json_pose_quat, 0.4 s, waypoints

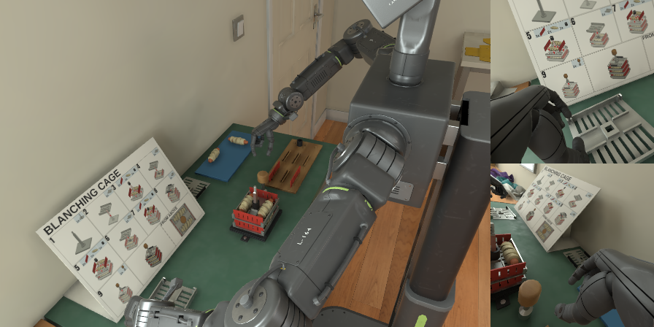R 455 -175 138, -12 35 -93, 84 53 9, 19, tips 13 17 105, 13 62 106, 5 37 62, -8 34 55, -18 33 50. L 475 415 54, 3 -43 -90, -100 -7 0, 19, tips 14 -18 91, 14 -61 92, 5 -37 62, -8 -34 55, -18 -33 50. Base. Camera 15 759 855, 38 -71 -59, -90 -44 -5
{"right": {"position": [0.455, -0.175, 0.138], "rotation": [0.136, -0.466, -0.865, -0.128], "gripper": 0.019, "thumb": [0.013, 0.017, 0.105], "index": [0.013, 0.062, 0.106], "middle": [0.005, 0.037, 0.062], "ring": [-0.008, 0.034, 0.055], "little": [-0.018, 0.033, 0.050]}, "left": {"position": [0.475, 0.415, 0.054], "rotation": [0.149, 0.714, -0.665, 0.160], "gripper": 0.019, "thumb": [0.014, -0.018, 0.091], "index": [0.014, -0.061, 0.092], "middle": [0.005, -0.037, 0.062], "ring": [-0.008, -0.034, 0.055], "little": [-0.018, -0.033, 0.050]}, "base": [0.000, 0.000, 0.000]}

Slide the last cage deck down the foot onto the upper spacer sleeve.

{"right": {"position": [0.449, -0.260, 0.133], "rotation": [0.089, -0.619, -0.763, -0.162], "thumb": [0.013, 0.018, 0.105], "index": [0.013, 0.061, 0.106]}, "left": {"position": [0.474, 0.414, 0.054], "rotation": [0.149, 0.715, -0.664, 0.159], "little": [-0.018, -0.033, 0.049]}}
